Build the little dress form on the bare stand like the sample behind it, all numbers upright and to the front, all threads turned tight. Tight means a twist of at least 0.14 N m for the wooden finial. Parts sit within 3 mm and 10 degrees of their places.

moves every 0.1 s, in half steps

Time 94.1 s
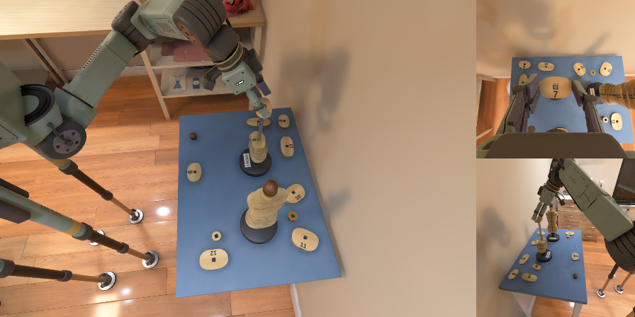C559 R517606353552585504508500400058e431593411

R500524500
R500530500
R500542500
R500554500
R500568500e500542515
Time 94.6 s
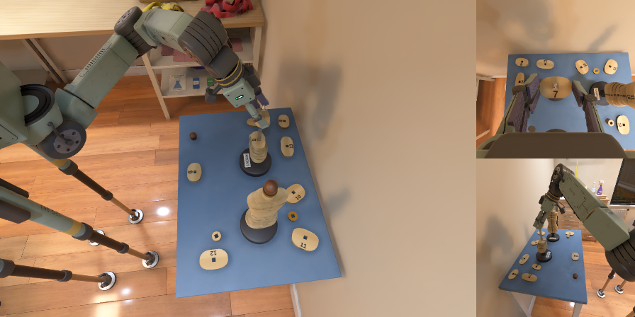C559 R517617353552585505508500400058e430598414

R500578500
R500582500
R500576500
R500562498
R500550500
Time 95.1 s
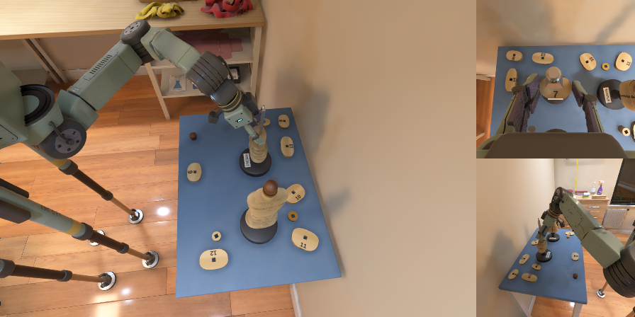C559 R517636353552585505509500400058e430608417

R500534500
R498522500
R498512500
R500502500
hold
hold
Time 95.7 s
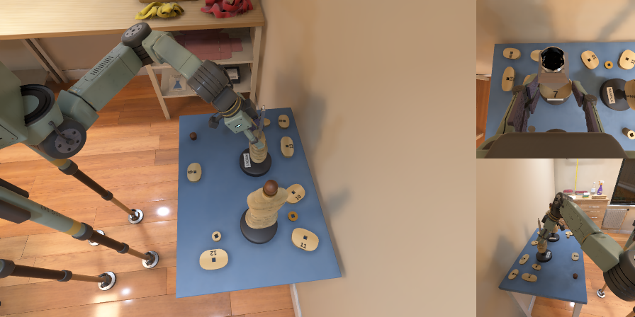C559 R517640353552585504508500400058e429611418

R500502500500500500514
hold
hold
hold
hold
hold
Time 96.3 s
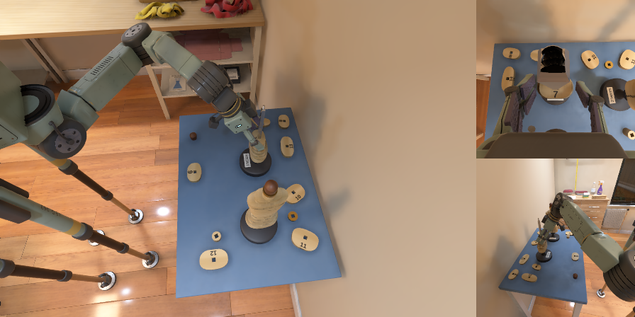C559 R517640353552585504508500400073e429611418

R494494500
R480486501
R464476505
R454470512e471494516
R448464532500500500511e457500524
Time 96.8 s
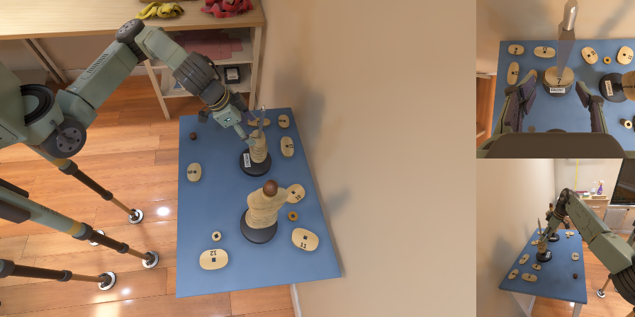C559 R509635355553585504508500400073e425609420

R450460554
R464464577
R485472595499500502500
R510486603
R530498602
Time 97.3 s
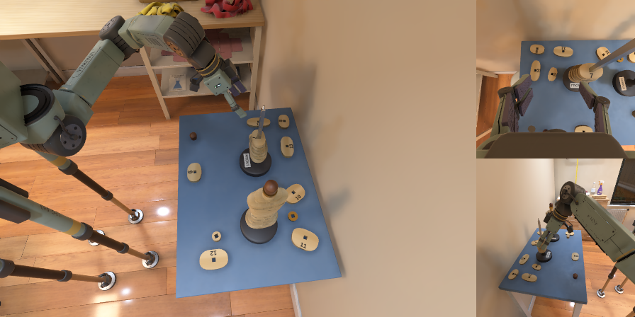C559 R505628378552585504508499400084e409611427

R548510589500502500500
R562520579502504500500e510524499
R575530567502504500500e531524492
R583540551502506500500
R589546539502508500500
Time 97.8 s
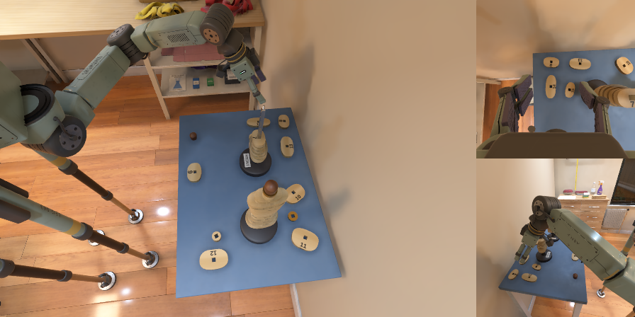C559 R521634394552586502504500400084e413617427

R588554529500508500500
R586564521500506498500
R580570513501506498500
R570574507501506498500
R558578502501506498500
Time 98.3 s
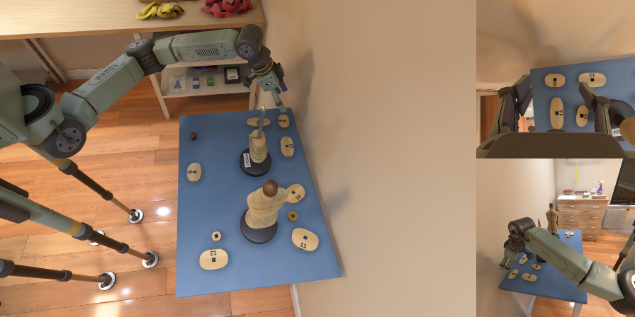C559 R543652400552586498497499400084e426623421

R543576499501504498500e528544482
R528568497501504498500
R515554496
R508540498
R504522499
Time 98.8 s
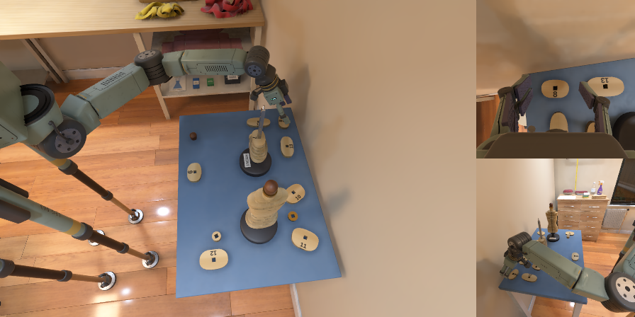C559 R549667400552585497495500400084e430632418

R500510500
hold
hold
hold
R500518500
R500534500
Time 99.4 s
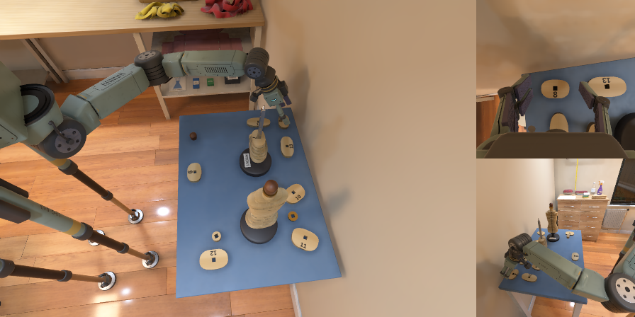C559 R549668400552585497495500400084e429633418

R500542500
R500536500
R500528500
R500520500
R500508500
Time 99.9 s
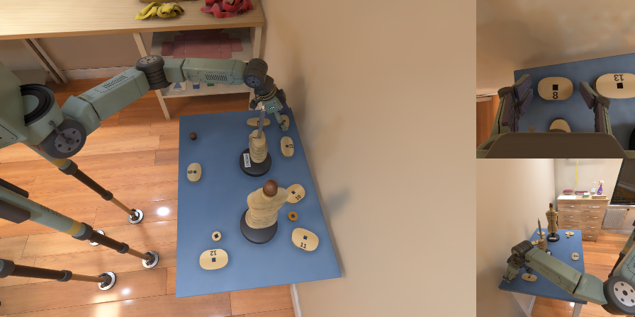C559 R549677400552585497495500400084e428637418

hold
hold
R500500500500500500475
hold
hold
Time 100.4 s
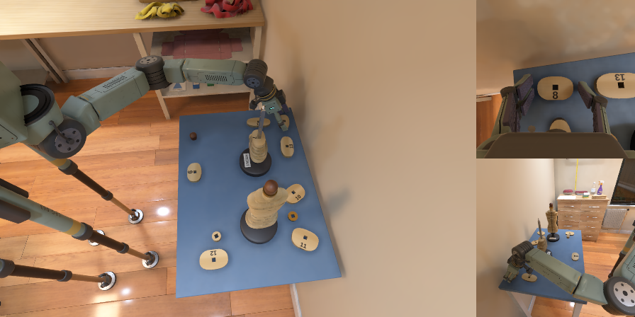C559 R548677400552585497495500400076e428638418

hold
hold
hold
hold
hold
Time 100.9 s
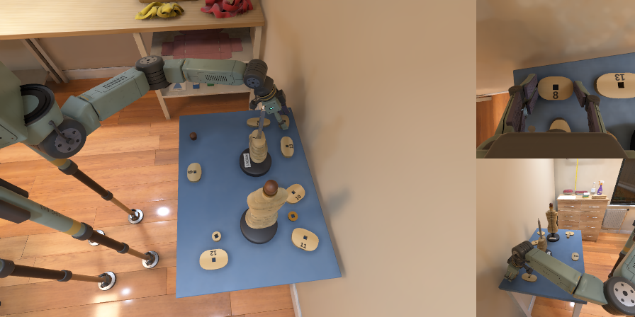C559 R548677400552585497495500400065e428638418

hold
hold
R500482500
R500460500
R499438496500498500500
R496422493
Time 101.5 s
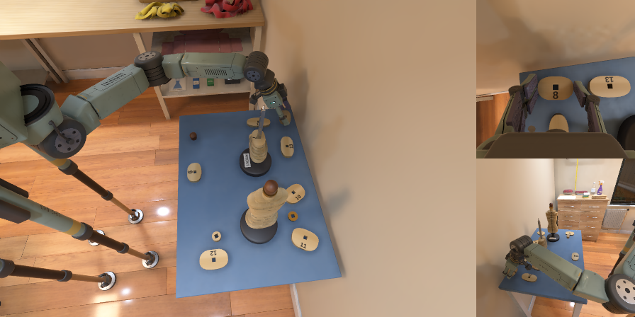C559 R548670400552585498495500400064e429634418

R493406489500496502500
R488396485499494502500e508446498
R484390477498492500500e509448496
R480388470500492500500
R476392463500492500500
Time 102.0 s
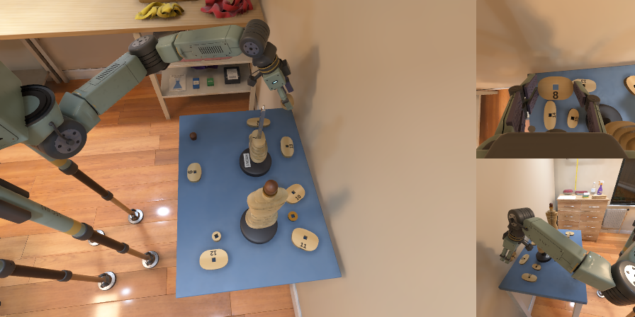C559 R545643395552585500501500400064e430620418

R473394458500492500500
R469400452500492500500
R468402448500492500500
R466404449e508446483
R466406447500498502500
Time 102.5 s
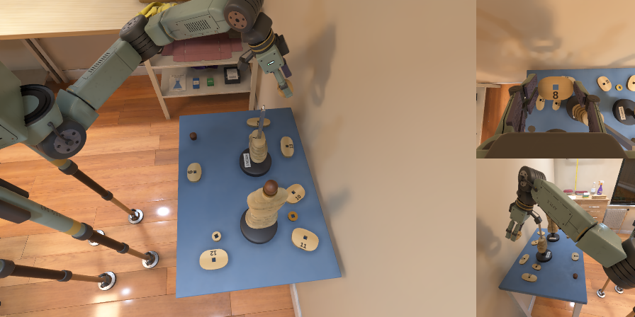C559 R536614381552585504508500400064e431604415

R460410440
R456422433
R451442424
R448468420
R452488428
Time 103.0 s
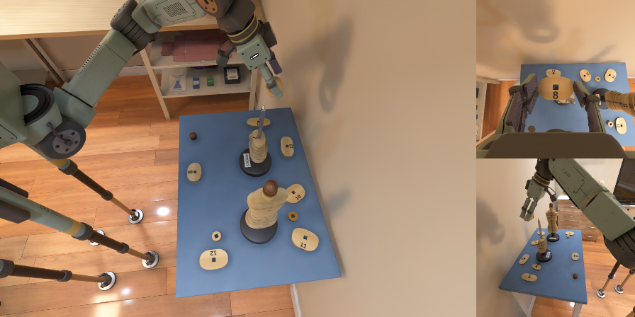C559 R523598362552585505508500400064e431591410

R459498438
R470502454e505498495
R480504470e505504497
R490504486
hold
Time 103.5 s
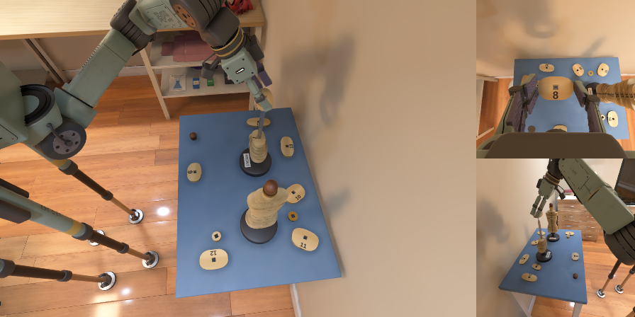C559 R517599353552586504508500400064e432590409

hold
R502500500
hold
R500510500
R500520500500500498500
R500522500
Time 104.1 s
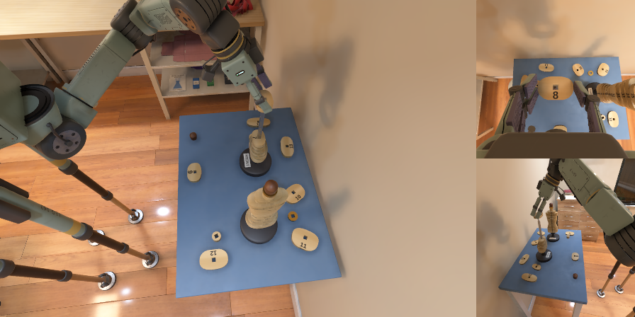C559 R517600353552585504508500400064e432591410

R500520500
R500518500
R500518500
R500518500
R500520500
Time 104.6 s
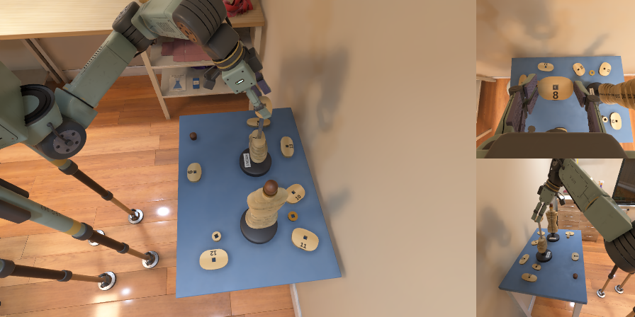C559 R517605353552585504508500400064e431594411

R500522500
R500528500
R500538500
R500548500
R500560500
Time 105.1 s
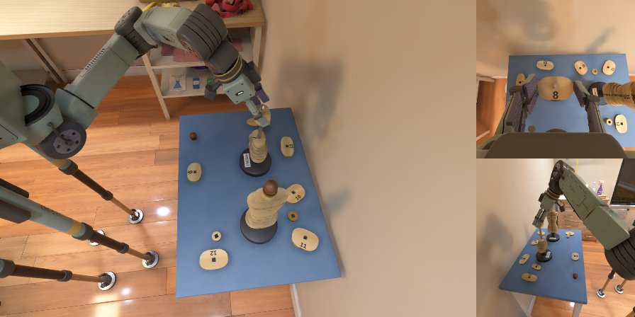C559 R517614353552585504508500400064e431598413

R500570500
R500576500e499542513
R500570500e499544513
R500560500
R498546499
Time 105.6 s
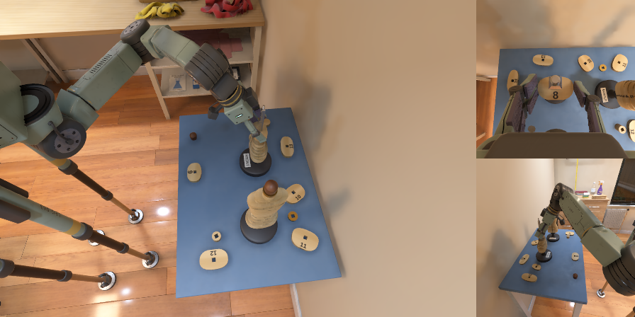C559 R517632353552585504508500400064e430608417

R498532499
R500522500
hold
hold
hold
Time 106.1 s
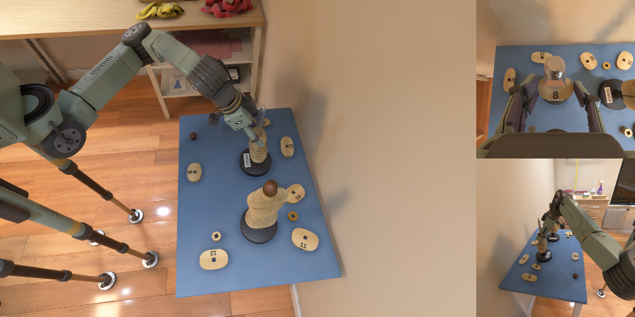C559 R517637353552585504508500400064e429610418

R500502500500500500514
hold
hold
hold
hold
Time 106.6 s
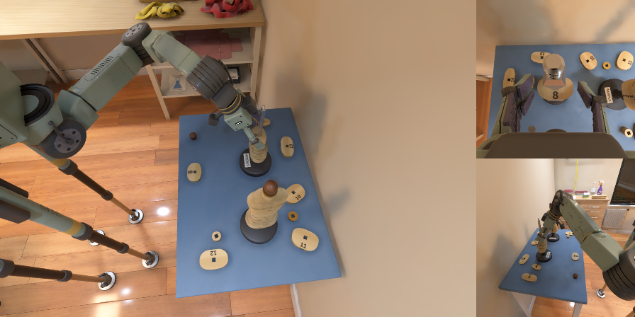C559 R517638353552585504508500400079e429610418

hold
R491494498
R475484498498498500500
R460476498492488502500
R456476497480472503500
R455478495468456504500
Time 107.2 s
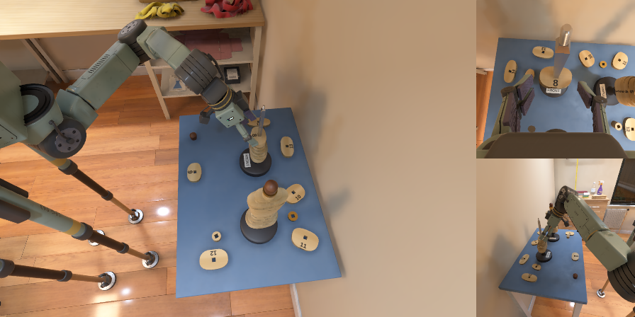C559 R511634353552586504514496401079e426609419

R453478495458444507500
R453478494455436510487e491510506
R455480493455432510500
R457484494455432511500
R460486496456432513500
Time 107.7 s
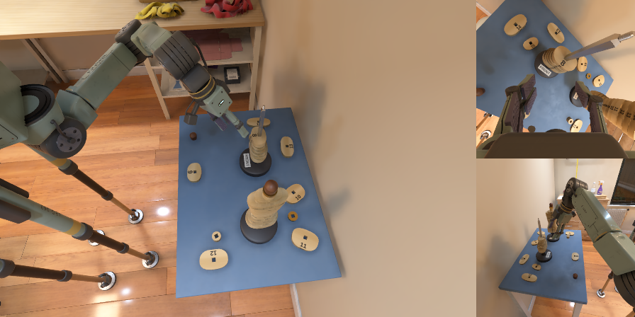C559 R498628351545589496567463436067e423610421

R462488495456432515500
R463490493458432515500
R462494495461430516500
R462496495461428518500
R464500495462428520500
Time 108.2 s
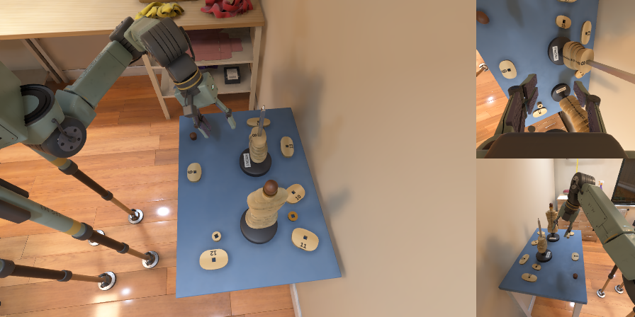C559 R488626350537592488593463503066e418610424

R463504493462428520500
R465510492464428522500e476506512
R467516494465428524500e478508510
R472520495465428525500e476508510
R476524496467428525500
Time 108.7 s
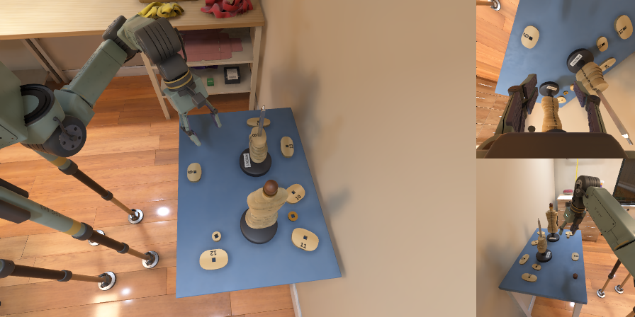C559 R480628349530593480577489563066e412611426

R478528493470428526500
R480530493472430528500
R482530494471428530500
R484530496473428532500
R484532496473426532500
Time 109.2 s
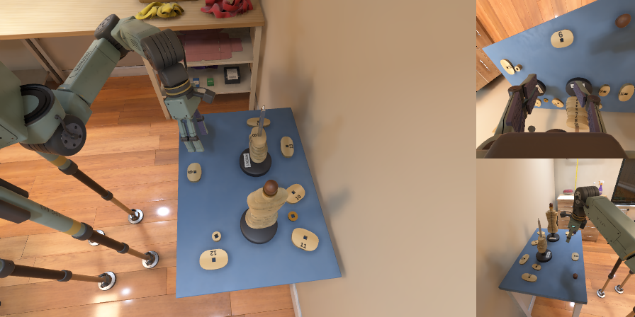C559 R474636347521593471514527595066e405611429

R484534494476428533500
R484534494476428535500e479502505
R484534494478430535500
R483536496478430537500
R482538494479428538500
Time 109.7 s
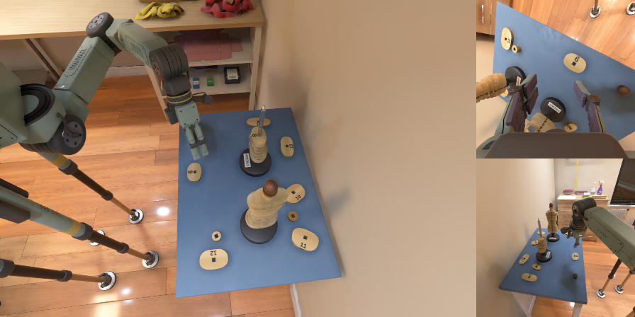C559 R470646345514592462445539574066e398610430

R484540496481428540500
R484542496484432541500
R486544495484434541500
R486546495486436541500e488498501
R489546497489442536500e492500500
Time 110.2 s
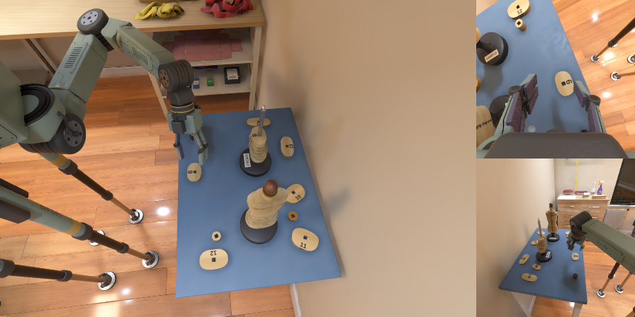C559 R466656344506589455406520526066e394608430

R493544498491452531500
R496538499495468520500
R498534499497482511500
R498522499
R500510500
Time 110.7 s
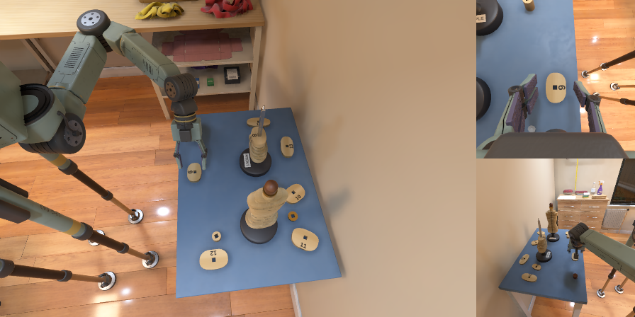C559 R465667344503587451400500494066e393609431

R500502500
hold
hold
R500516500
R499534502500500502500
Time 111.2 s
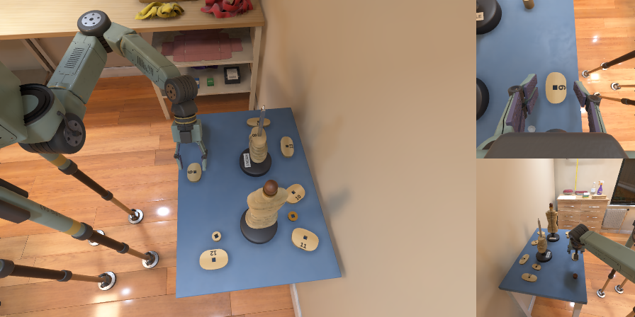C559 R465668344503587451400500494066e393609431

R499542502
R500536500
R500528500
R500518500
R500510500
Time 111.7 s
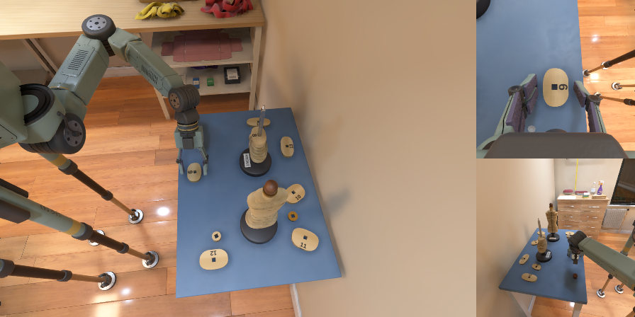C559 R465677344502587451400499494066e394612431

hold
hold
R500500500500500500475
hold
hold
hold
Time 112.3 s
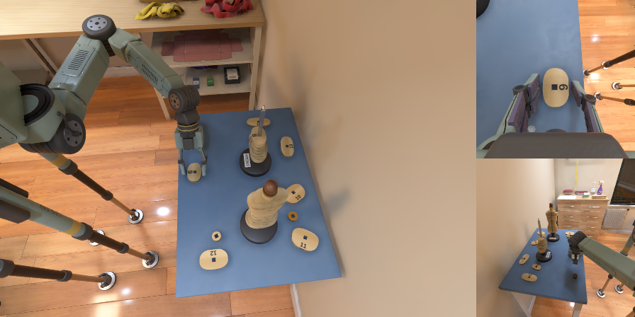C559 R465677344502587451400499494052e394612431

hold
hold
hold
hold
hold
hold
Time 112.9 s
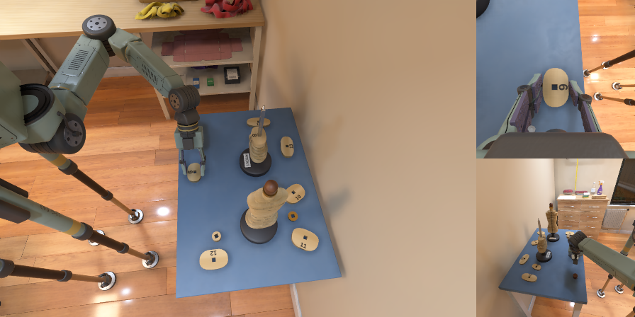C559 R465677344502587451400499494047e394612431

R500482500
R500460500e494488500
R502440501e497480497
R507424502500500500500e497472497
R513406503e502462493
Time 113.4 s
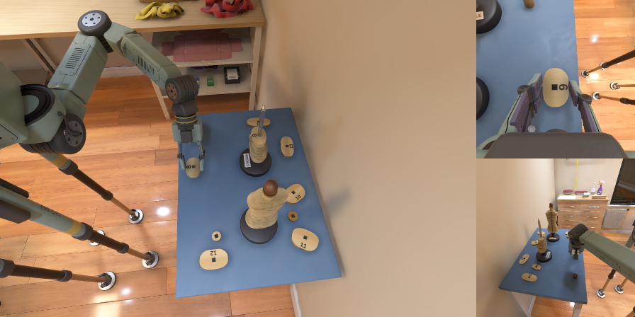C559 R465668344503588452400500494047e393608431

R517396504e508458490
R526392504e517458487
R534388506e525458485
R541392508e533460483
R548394510e538458480
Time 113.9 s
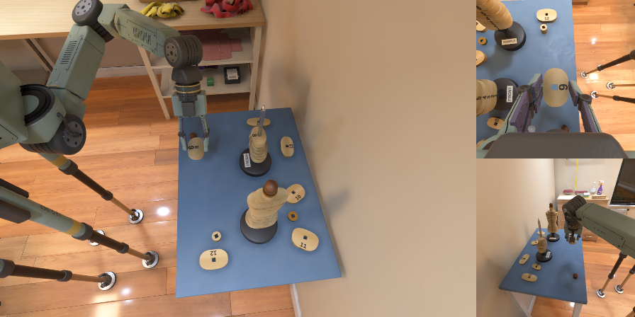C559 R472637346503588452400500494047e398597427

R554398511e545456474
R558402510500498500500e549464473
R561400511e563484473
R563402511e567484470
R569410513e567474462
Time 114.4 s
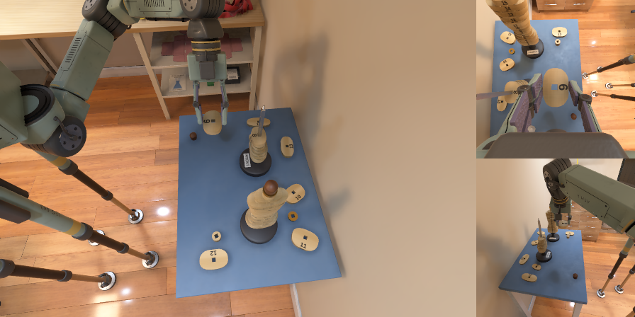C559 R485613348503587452400499493047e412589420

R580420514
R591446518
R596470519501498498500
R587490519
R574500514
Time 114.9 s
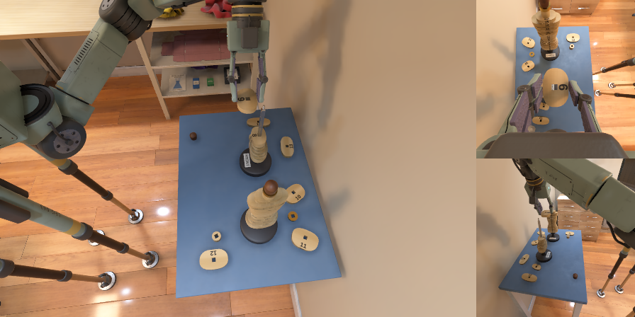C559 R509597353503587451400499493047e430583407

R554506511
R537508509500498500500
R520506507
hold
hold
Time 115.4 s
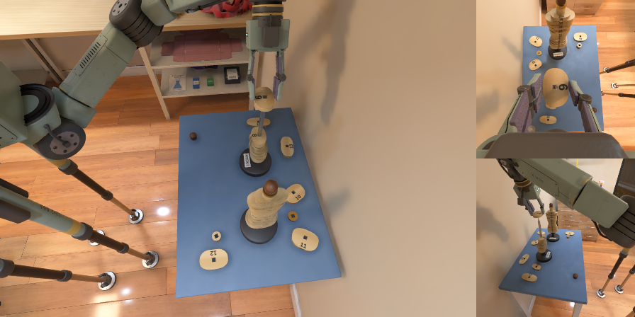C559 R518598355503587451400499492047e436584402

hold
R500512500
R500522500501500498500
R500526500
R500522500
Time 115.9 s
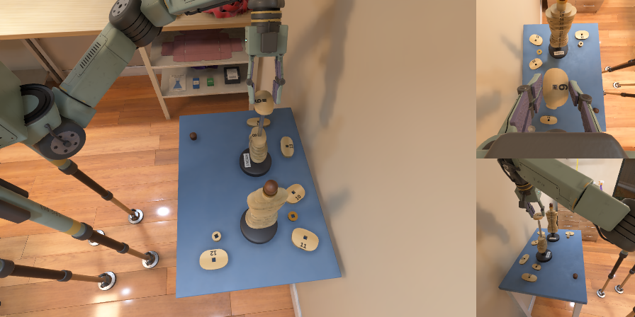C559 R518602355504588452400501492047e435585404

R500520500
R500520500
R500520500
R500520500
R500526500
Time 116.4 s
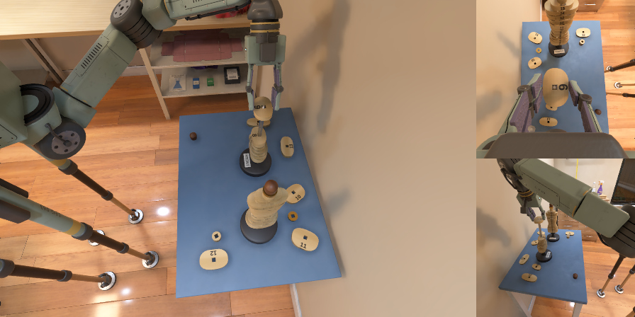C559 R518607354504588452400501492047e434588406

R500536500
R500550502
R500560500
R500572500
R500576500
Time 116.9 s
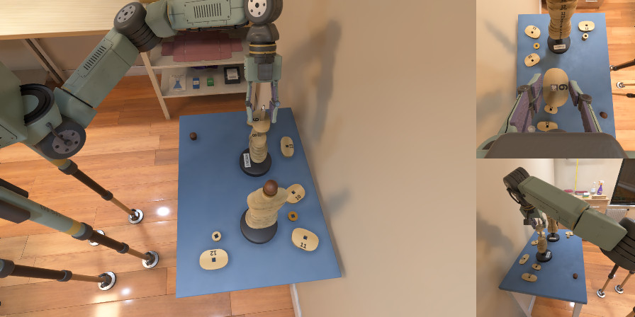C559 R518621354504588452400501492047e433594410

R500566500
R500554500
R498536500e500522508
R498524500e500518506
R500512500
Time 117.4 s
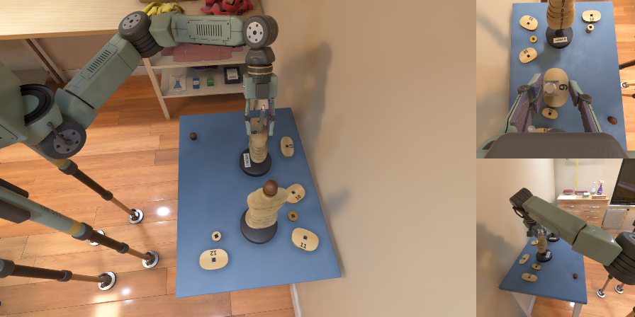C559 R518634354504588452400501492047e432601413

hold
R500502500
hold
R500502500500500500514
hold
hold
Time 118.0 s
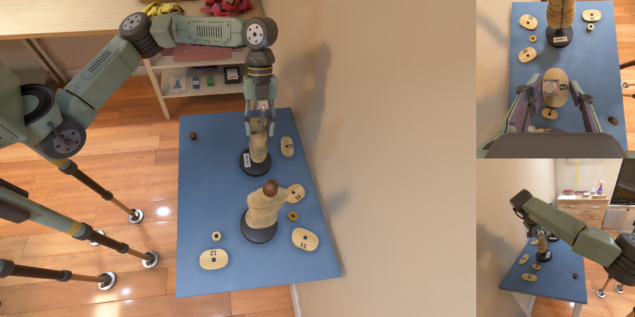C559 R518634355504588452400500492054e432601413

hold
R500498502
R499492513
R496482526
R490474542502498501500
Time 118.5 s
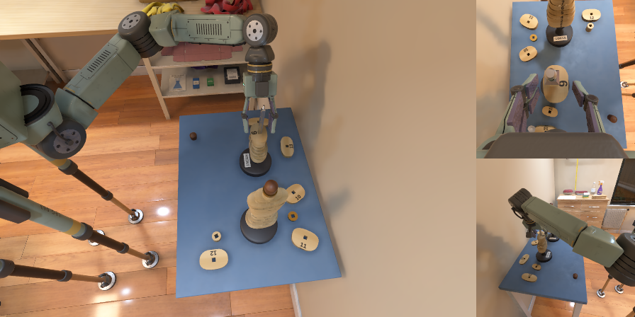C559 R517633357504588452400501492061e431601414

R482470552504496501533
R463468555504494501500
R441470550506492500500
R420484527507492502500
R407500499507494502500
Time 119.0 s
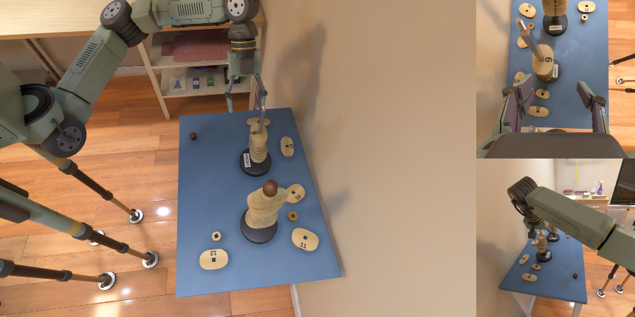C559 R506626369507590456401501486081e418595420

R400512482505496503500
R405514475504498501500e422502526
R409516474
R417516476
R431512481499500502500
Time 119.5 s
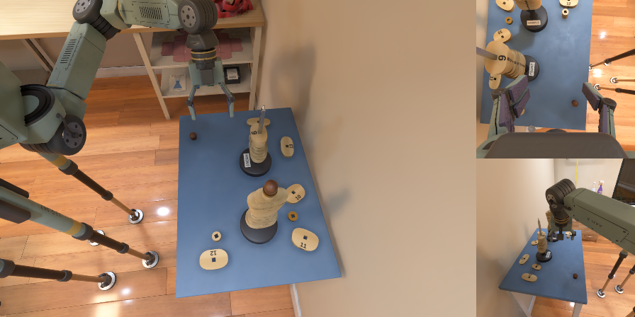C559 R484629364508591460401501484094e398595426

R444510483
R459508486
R473506490
R486502495
hold
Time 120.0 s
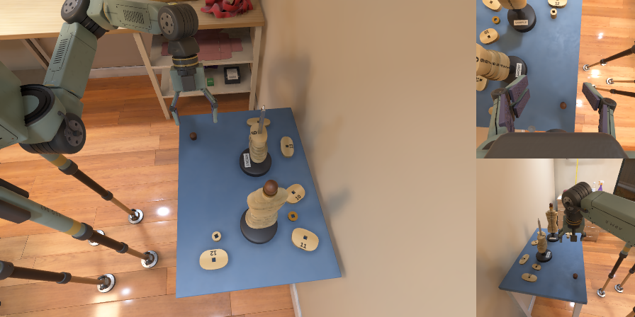C559 R472631361507591460401500484094e390596428

hold
R500500500
hold
B497496500
B493490500
B488482500
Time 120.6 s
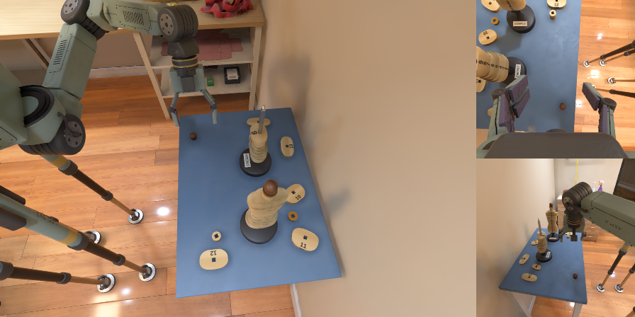C559 R471631359507591459401500484094e390596426

B483474500
B479468500
B476463500
B474460499
B474460499
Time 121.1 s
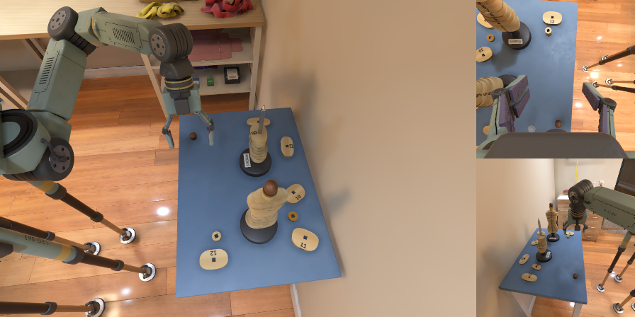C559 R470631341507591459401500484094e389596406

B474460500
B475462500
B477465500
B481470500
B484476500
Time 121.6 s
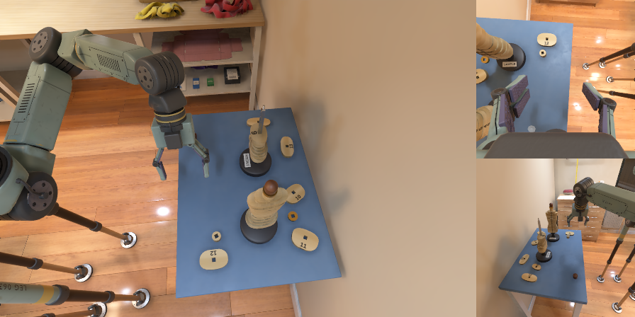C559 R468631315507591460401500484094e387596383

B489483499
B494491499
hold
hold
hold
